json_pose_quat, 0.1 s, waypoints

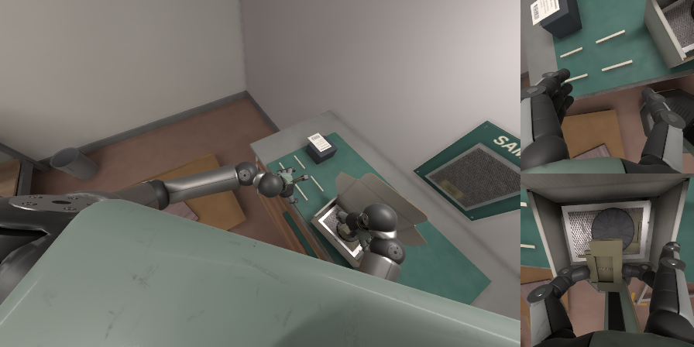R 361 -269 138, 13 -9 -99, -56 -83 0, 42, tips 0 -33 130, 23 86 142, 0 26 130, -23 92 138. L 466 -19 168, 49 -32 -81, -83 -46 -33, 106, tips 0 63 145, 23 -61 147, 0 -61 147, -23 -61 146. Base. Head 16 60. Camera 117 19 825, 48 14 -86, 28 -96 0
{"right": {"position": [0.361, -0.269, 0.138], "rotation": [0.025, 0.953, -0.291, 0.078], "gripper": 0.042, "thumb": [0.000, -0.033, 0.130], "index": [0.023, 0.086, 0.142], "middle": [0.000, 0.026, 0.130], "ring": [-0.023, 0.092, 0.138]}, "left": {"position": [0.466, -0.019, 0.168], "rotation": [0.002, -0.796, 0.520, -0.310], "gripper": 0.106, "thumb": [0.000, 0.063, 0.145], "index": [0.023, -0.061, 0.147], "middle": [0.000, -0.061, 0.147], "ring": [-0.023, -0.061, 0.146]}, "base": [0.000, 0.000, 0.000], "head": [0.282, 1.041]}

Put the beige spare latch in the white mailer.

{"right": {"position": [0.372, -0.275, 0.114], "rotation": [0.028, 0.955, -0.287, 0.077], "gripper": 0.027, "thumb": [0.000, -0.030, 0.129], "index": [0.023, 0.091, 0.138], "middle": [0.000, 0.023, 0.129], "ring": [-0.023, 0.092, 0.139]}, "left": {"rotation": [0.001, -0.798, 0.519, -0.308], "thumb": [0.000, 0.063, 0.144], "middle": [0.000, -0.060, 0.146], "ring": [-0.023, -0.062, 0.146]}, "base": [0.000, 0.000, 0.001]}
